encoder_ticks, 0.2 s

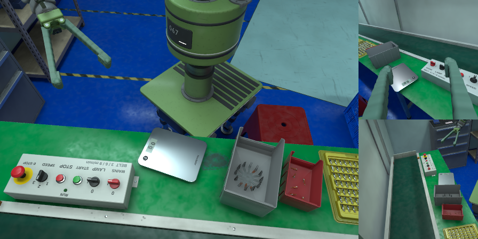R joints 26 52 98 64 79 29, 640 37 291, 14 91 -39, 99 -15 2, 136. Torso joints 111. Camera 815 625 813, -41 -41 -82, -71 70 0
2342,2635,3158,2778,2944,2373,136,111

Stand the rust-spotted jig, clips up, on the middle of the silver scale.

2295,2593,3236,2801,2881,2342,116,111
